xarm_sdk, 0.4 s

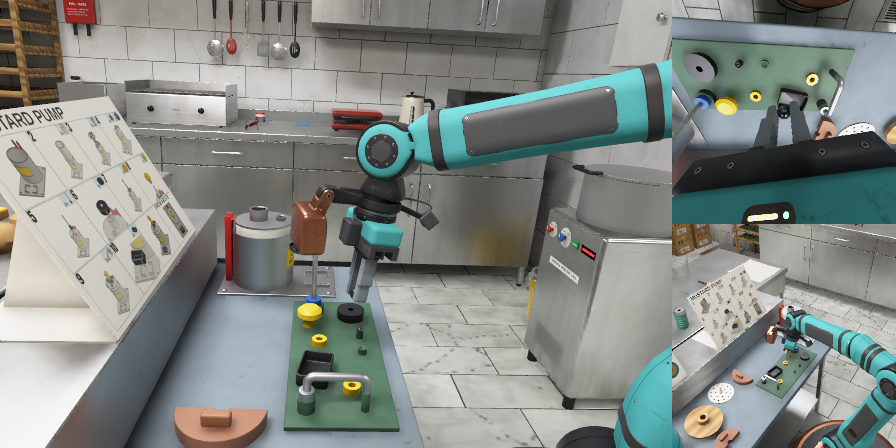R 364 -265 144, 16 -1 -99, 6 100 0, 17. Camera 666 336 469, -38 -87 -31, -92 38 5
arm.set_servo_cartesian([363.6, -265.2, 144.4, 180.0, 9.5, 176.3])
arm.set_gripper_position(135)

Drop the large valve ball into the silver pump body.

arm.set_servo_cartesian([381.7, -373.5, 174.1, 180.1, 6.6, 171.3])
arm.set_gripper_position(105)
